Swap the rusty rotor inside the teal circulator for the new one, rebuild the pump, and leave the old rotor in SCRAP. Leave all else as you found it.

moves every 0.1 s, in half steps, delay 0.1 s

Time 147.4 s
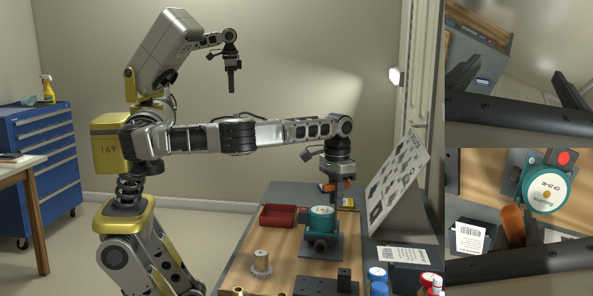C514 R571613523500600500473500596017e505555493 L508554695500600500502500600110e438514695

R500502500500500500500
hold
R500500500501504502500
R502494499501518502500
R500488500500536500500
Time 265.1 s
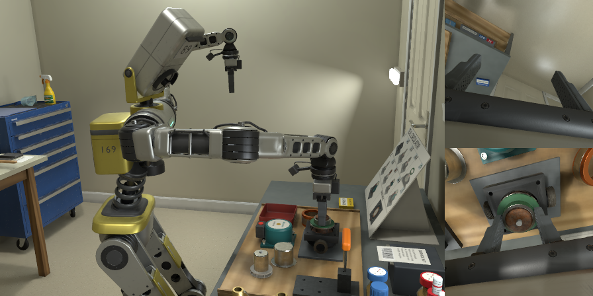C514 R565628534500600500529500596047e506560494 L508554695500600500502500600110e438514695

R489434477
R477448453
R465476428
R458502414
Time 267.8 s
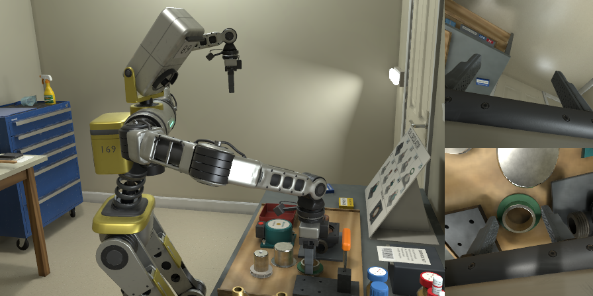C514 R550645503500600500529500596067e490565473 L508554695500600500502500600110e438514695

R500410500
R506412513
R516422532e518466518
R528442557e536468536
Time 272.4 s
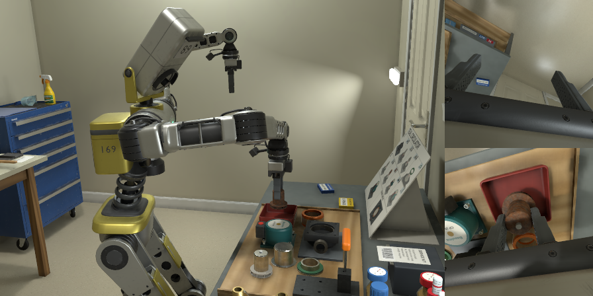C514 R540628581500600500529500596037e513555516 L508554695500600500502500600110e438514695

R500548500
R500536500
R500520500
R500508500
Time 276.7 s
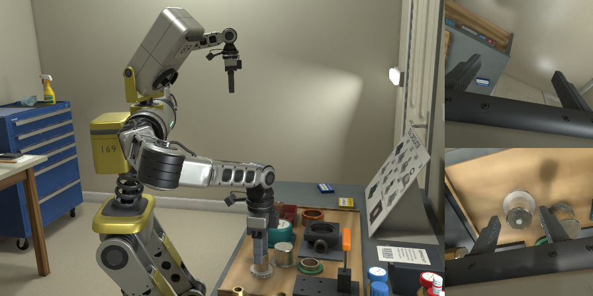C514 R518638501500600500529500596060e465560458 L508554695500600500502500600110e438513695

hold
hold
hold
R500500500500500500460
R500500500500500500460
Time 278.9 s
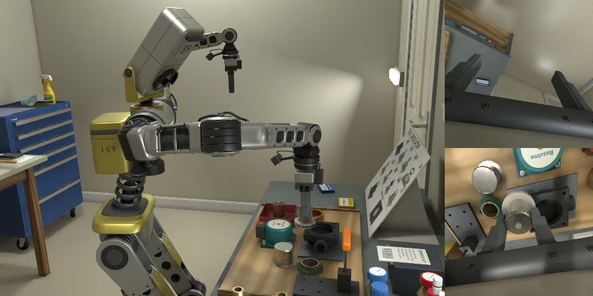C514 R553618526499600500529500596037e497551482 L509554695500600500502500600110e438514695

R550538533
R526540516
R509522505
hold
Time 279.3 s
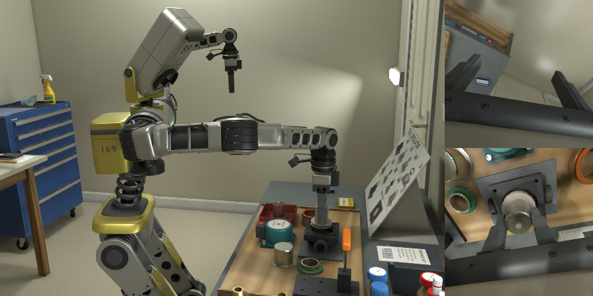C514 R564623534499600500529500596037e506556495 L509554695500600500502500600110e438514695

R499498498
hold
R501504497
R502514499
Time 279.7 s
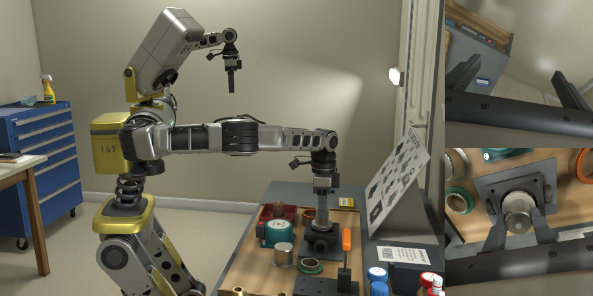C514 R565625534500600500529500596037e506556495 L509554695500600500502500600110e438514695

R502522499
R500522500
R500518500
R500514500
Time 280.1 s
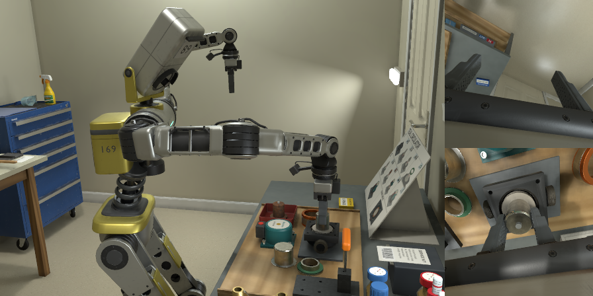C514 R565630534500600500529500596037e507558495 L509554695500600500502500600110e438514695

R500510500
hold
hold
R500502500500500500530
hold
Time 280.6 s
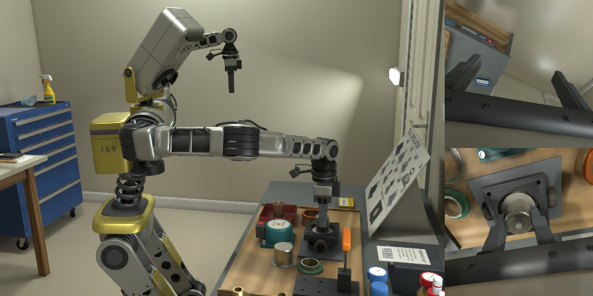C514 R565631534500600500529500596037e507559495 L508554695500600500502500600110e438514695

hold
hold
R498486501
R498458501
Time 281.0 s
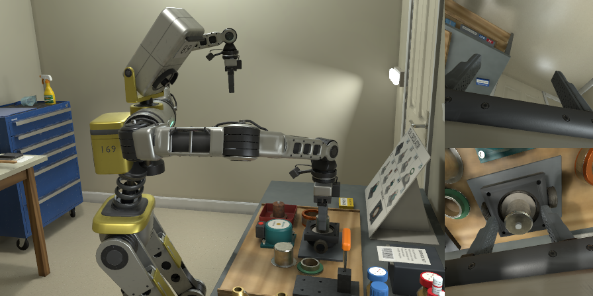C514 R565631534500600500529500596067e507559495 L508554695500600500502500600110e438514695

R494440487
R482440464
R470462439
R460490419
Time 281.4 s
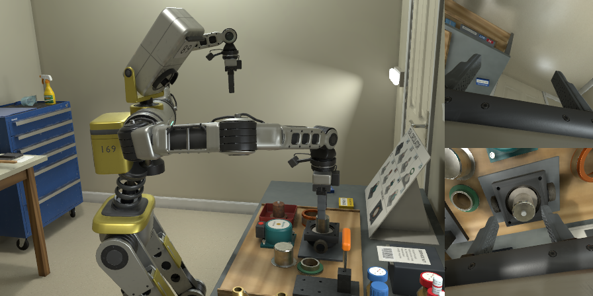C514 R563621531500600500529500596067e504554491 L508554695500600500502500600110e438514695

R456510410e446496431
R455514408
R460526419
R467548434
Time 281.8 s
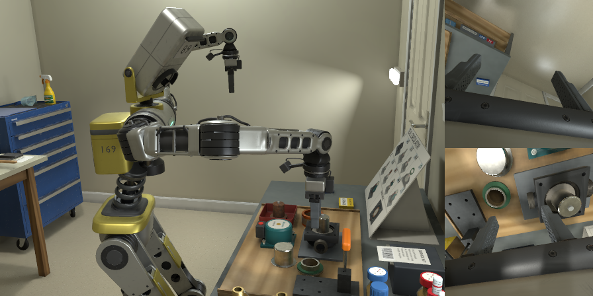C514 R555621513500600500529500596067e493553477 L508554695500600500502500600110e438514695

R480560459
R491556482
R498538496
R500518500
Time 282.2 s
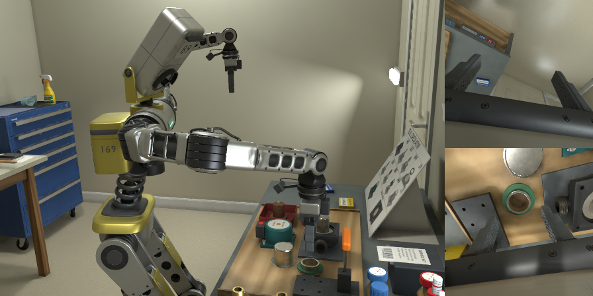C514 R550632503500600500529500596067e488558471 L508554695500600500502500600110e438514695

hold
hold
hold
R501526502
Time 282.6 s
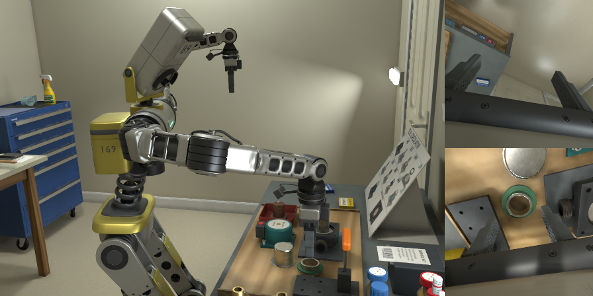C514 R550634503500600500529500596067e488559471 L508554695500600500502500600110e438514695

R501552502
R500560500
R500548500
R500528500
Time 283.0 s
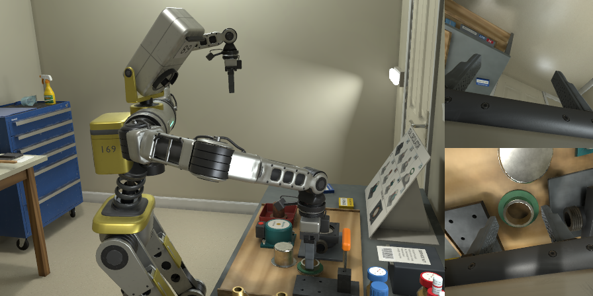C514 R550644503500600500529500596067e490562473 L509554695500600500502500600110e438514695

R500510500
hold
hold
R500498500500500500460
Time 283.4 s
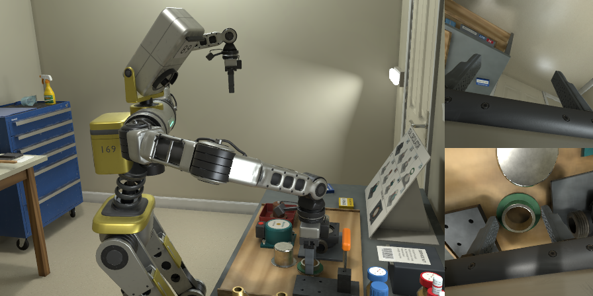C514 R550646503500600500529500596067e490564473 L508554695500600500502500600110e438514695

R500498500500500500460
R500500500500500500460
R500500500500500500490
R500482500500500500490
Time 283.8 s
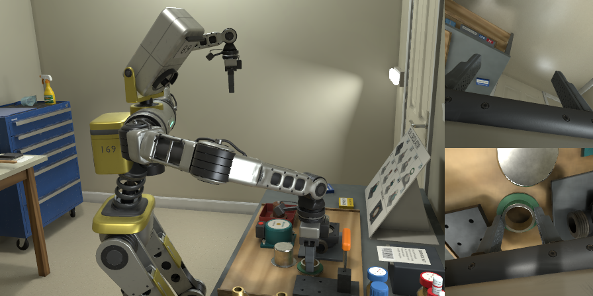C514 R550646503500600500529500596047e490564473 L508554695500600500502500600110e438514695

R500448500500500500490e493472495
R500418500
R500402500
R506404513
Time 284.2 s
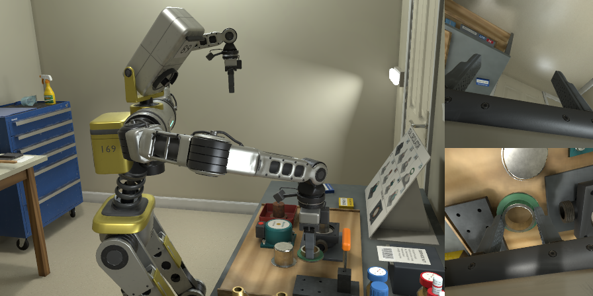C514 R550634503500600500529500596047e489559472 L508554695500600500502500600110e438513695

R519416538
R532438565
R541462584
R547478595e559486571
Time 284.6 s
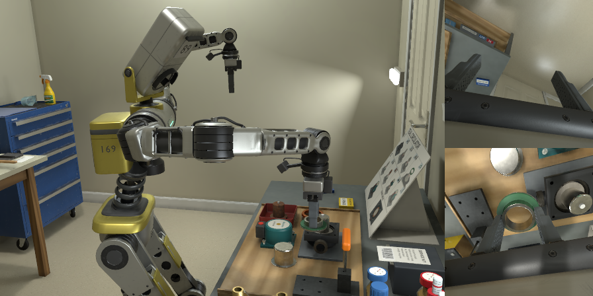C514 R554618513500600500529500596047e491553475 L508554695500600500502500600110e438513695

R549484601e559490580
R542498586e549500572
R526528558e534514550
R514536529
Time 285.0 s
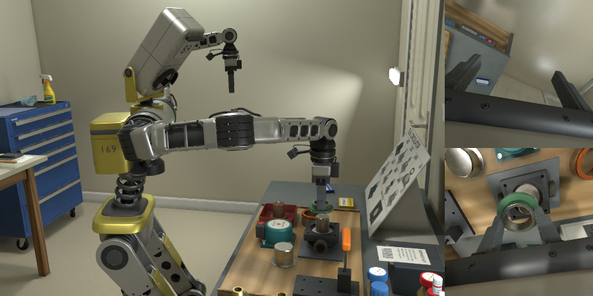C514 R564617532500600500529501596047e504552491 L508554695500600500502500600110e438514695

R507520510
R501504502
hold
hold
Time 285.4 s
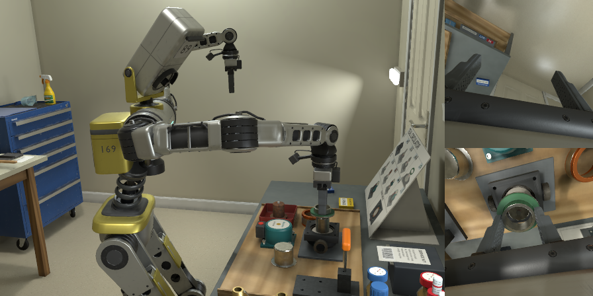C514 R565621534500600500529500596047e506554495 L508554695500600500502500600110e438514695

hold
R502520499
R502542499
R500554500
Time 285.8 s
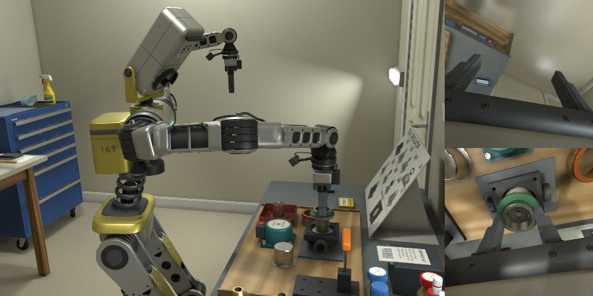C514 R565624534500600500529500596047e506555495 L508554695500600500502500600110e438514695

R500548500
R500534500
R500522500
R500510500
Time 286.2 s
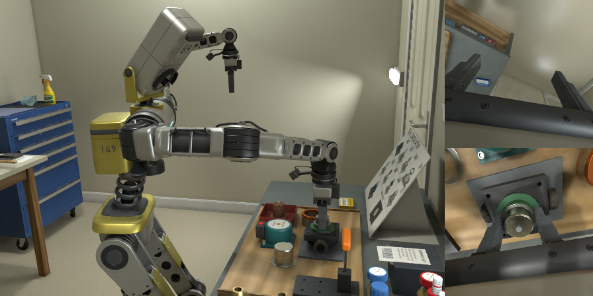C514 R565633534500600500529500596047e507560495 L508554695500600500502500600110e438514695

hold
hold
R500502500500500500525
hold
hold
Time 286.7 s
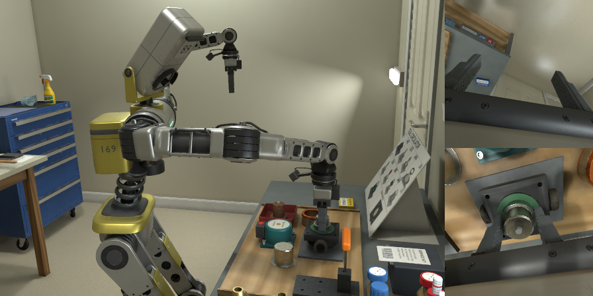C514 R565634534500600500529500596047e507560495 L508554695500600500502500600110e438514695

hold
R500492500
R500478500
R500462500
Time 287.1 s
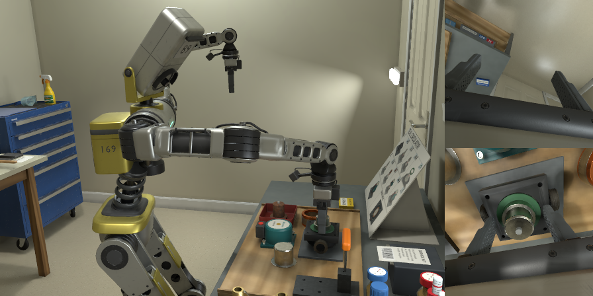C514 R565633534500600500529500596072e507560495 L508554695500600500502500600110e438514695

R500450500
R487446491
R464448476
R440466460
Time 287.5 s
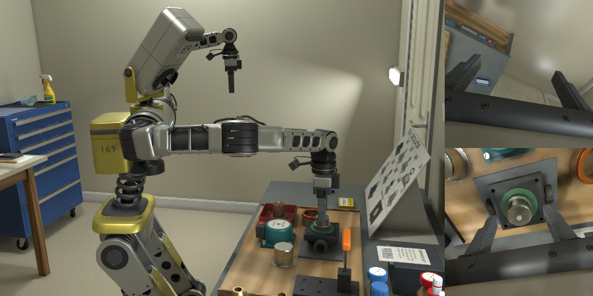C514 R564624533500600500529500596072e506556493 L509554695500600500502500600110e438514695

R422492449e443482425
R412512443
R409518442
R418530447
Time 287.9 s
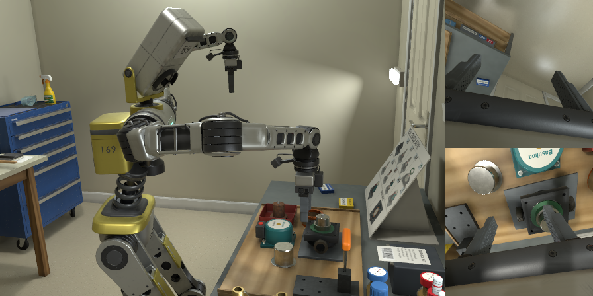C514 R551620525500600500529500596072e494552478 L508554695500600500502500600110e438514695

R435552458
R458558474
R481548489
R496530497
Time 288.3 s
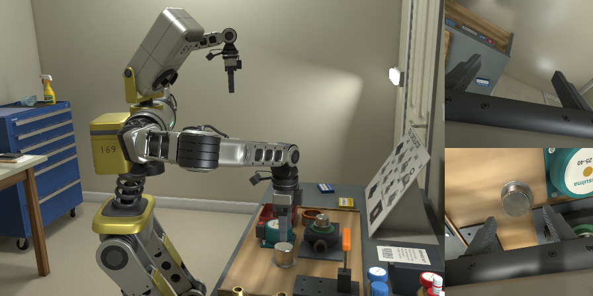C514 R535630514500600500529500596072e483556468 L508554695500600500502500600110e438514695

R500512500
hold
hold
R500524500
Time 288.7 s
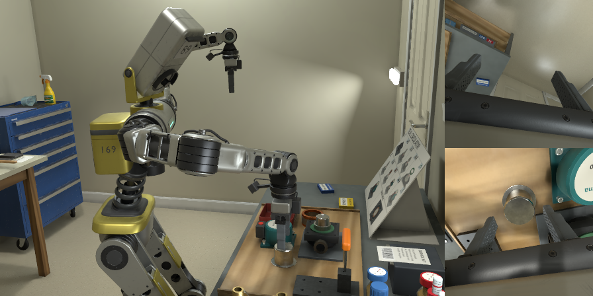C514 R534634514500600500529500596072e483558468 L508554695500600500502500600110e438514695

R500548500e510510506
R500556500
R503544501
R500524500
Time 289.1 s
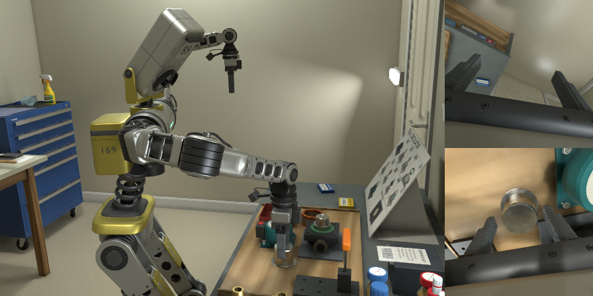C514 R534640514500600500529500596072e485560469 L508554695500600500502500600110e438514695

R500508500
hold
hold
R500500500500500500460
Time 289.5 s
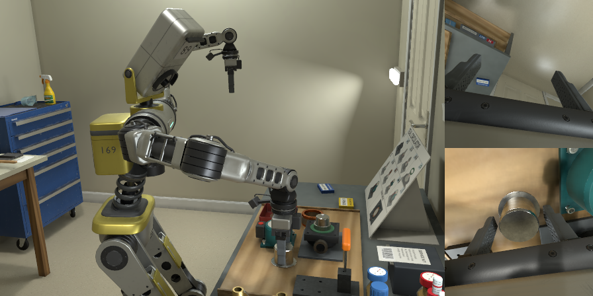C514 R534645514500600500529500596072e486561469 L508554695500600500502500600110e438514695

R500500500500500500460
R500500500500502500460
R500500500500502500490
R500494500500500500490
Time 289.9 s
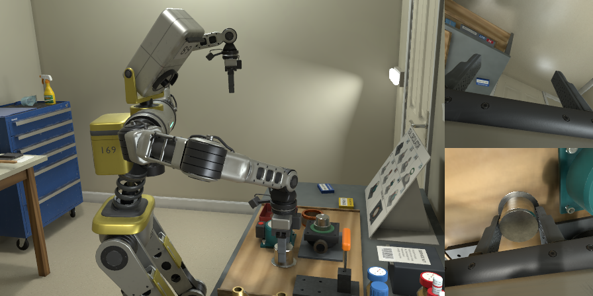C514 R534645514500600500530500595052e486561469 L508554695500600500502500600110e438514695

R500466500500500500490
R500434500
R500410500
R503404501
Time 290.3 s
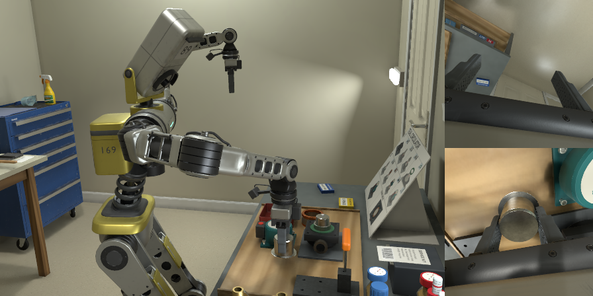C514 R534636514500600500530500595052e484559468 L508554695500600500502500600110e438514695

R516412510
R533430522e524470522
R556454537e547472541
R572472547e561480557
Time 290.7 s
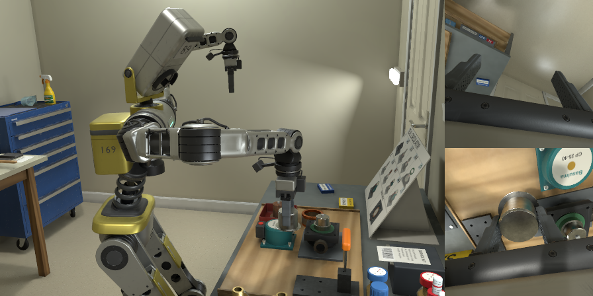C514 R539618517500600500530500595052e484552469 L508554695500600500502500600110e438514695

R578484551
R578484551
R576488550
R572494547
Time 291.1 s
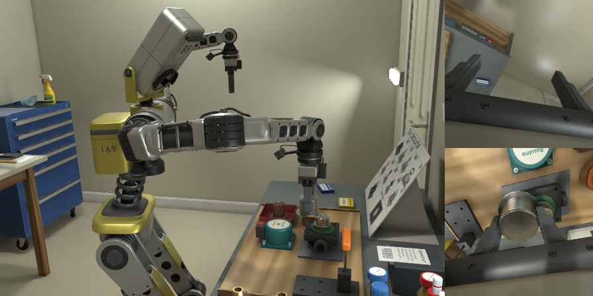C514 R555614528499600500530500595052e497550483 L508554695500600500502500600110e438514695

R553516534
R528534517
R511528504
hold
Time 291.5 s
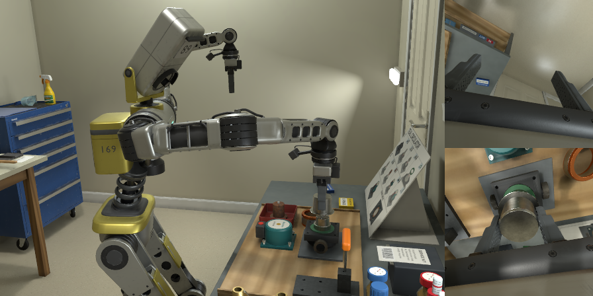C514 R565619534500600500530500595052e506553494 L509554695500600500502500600110e438514695

hold
hold
R499516498
R500532500
R500538500
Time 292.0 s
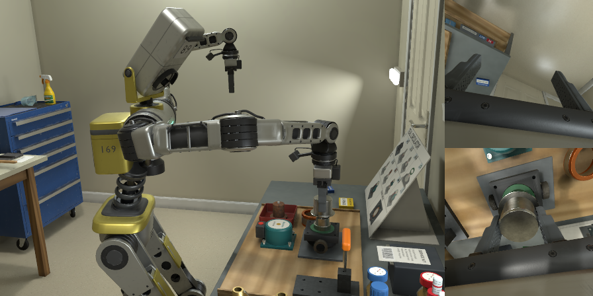C514 R565620534500600500530500595052e506554494 L508554695500600500502500600110e438514695

R500534500
R500526500
R500520500
R500516500
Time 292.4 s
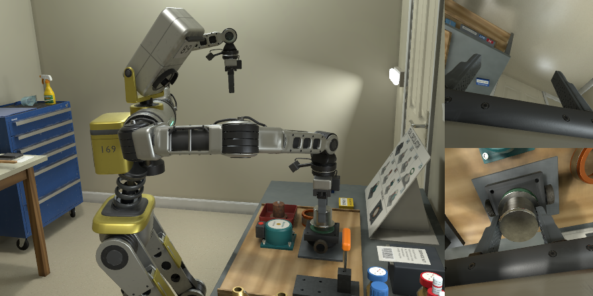C514 R565627534500600500530500595052e506557495 L508554695500600500502500600110e438514695

R498516501
R500510500
R500504500
hold
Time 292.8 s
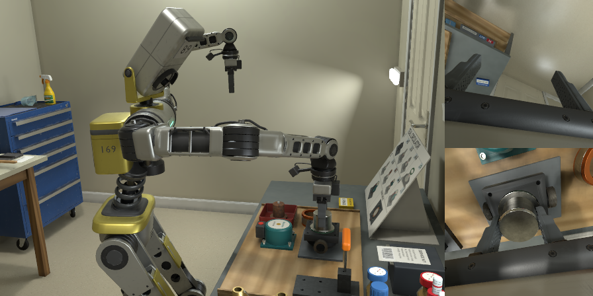C514 R565630534500600500530500595052e507559495 L508554695500600500502500600110e438514695

hold
R500502500500500500540
hold
hold
hold
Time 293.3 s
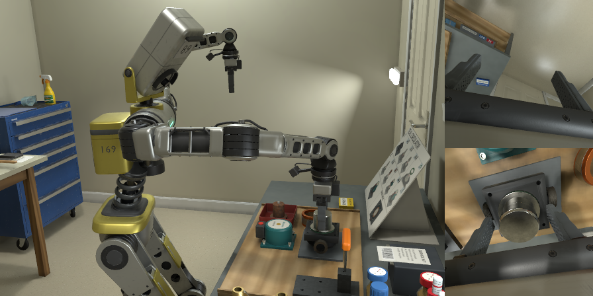C514 R565631534500600500530500595092e507559495 L508554695500600500502500600110e438514695

R500482500
R500454500
R501438515e499462507
R501440544e509466527
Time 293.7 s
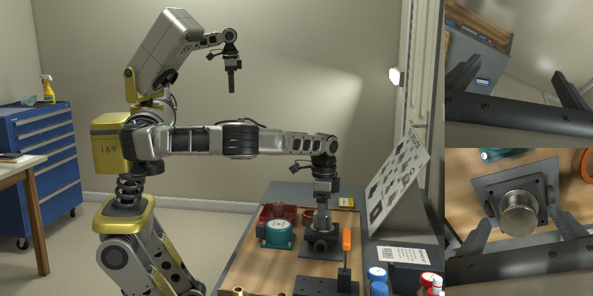C514 R565626534500600500530500595092e506557495 L509554695500600500502500600110e438514695

R503462574e519482548
R505492596e525500564
R505514605e526508576
R504520607
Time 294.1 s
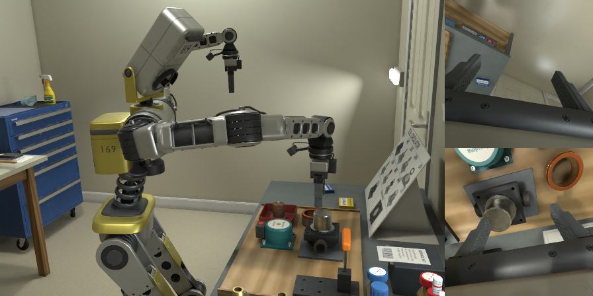C514 R566618548500600500530500595092e510553504 L508554695500600500502500600110e438514695

R503530597
R501550580
R501562551
R502558521
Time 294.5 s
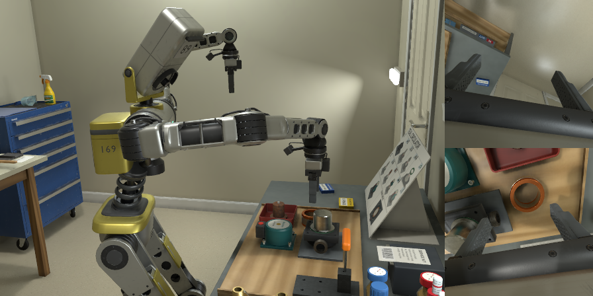C514 R566623566500600500530501595092e514557521 L508554695500600500502500600110e438514695

R502540504
hold
hold
hold
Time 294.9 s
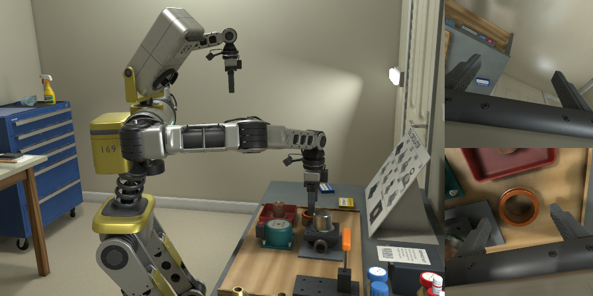C514 R566634571500600500530500595092e515563524 L508554695500600500502500600110e438514695

hold
R502528499
R500554500
R500562500
